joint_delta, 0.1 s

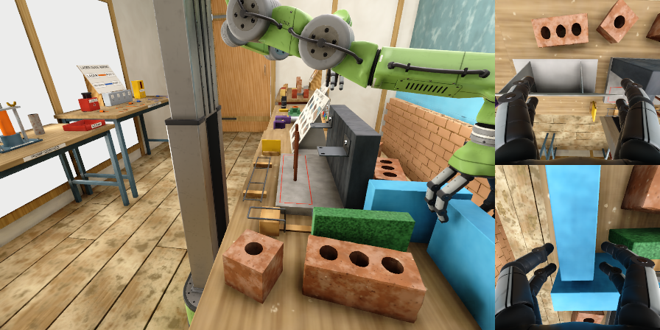R joints 19 18 39 27 149 100 -49, 566 -363 872, 0 0 -100, -100 1 0, 72, tips 18 -44 147, 18 44 147, -18 44 147, -18 -44 147. L joints 28 -29 88 54 61 -150 123, 415 375 1050, 0 0 -100, 0 -100 0, 126, tips 18 74 147, 18 -74 147, -18 -74 147, -18 74 147. Torso joints 831. Base. Camera 206 -829 1167, -16 90 -40, 99 16 -3

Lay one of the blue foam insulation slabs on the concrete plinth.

R500500500500500500500493t500506500i500494500m500494500r500506500 B500500500
